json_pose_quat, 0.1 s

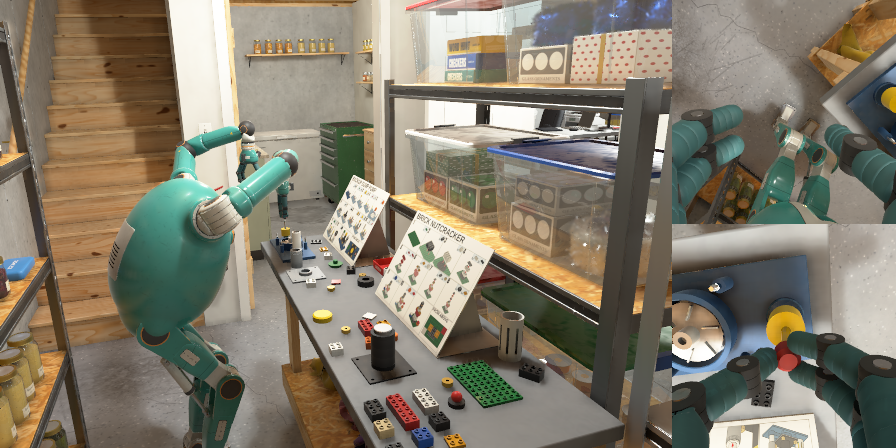R 467 170 127, 0 0 -100, 29 96 0, 5, tips 0 -12 144, 12 10 146, -12 10 146. L 395 351 243, -1 0 -100, 51 -86 0, 55, tips 0 37 146, 12 -35 146, -12 -35 146. Base. Camera -364 -1797 683, 46 84 -27, 87 -49 -3
{"right": {"position": [0.467, 0.170, 0.127], "rotation": [0.001, -0.148, -0.989, -0.001], "gripper": 0.005, "thumb": [0.000, -0.012, 0.144], "index": [0.012, 0.010, 0.146], "middle": [-0.012, 0.010, 0.146]}, "left": {"position": [0.395, 0.351, 0.243], "rotation": [0.000, 0.964, 0.266, -0.003], "gripper": 0.055, "thumb": [0.000, 0.037, 0.146], "index": [0.012, -0.035, 0.146], "middle": [-0.012, -0.035, 0.146]}, "base": [0.000, 0.000, 0.000]}

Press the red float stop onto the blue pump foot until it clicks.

{"right": {"position": [0.466, 0.170, 0.125], "rotation": [0.002, -0.148, -0.989, -0.002], "gripper": 0.000, "thumb": [0.000, 0.010, 0.133], "index": [0.012, -0.009, 0.136], "middle": [-0.012, -0.010, 0.136]}, "left": {"thumb": [0.000, 0.036, 0.146], "index": [0.012, -0.036, 0.146]}}
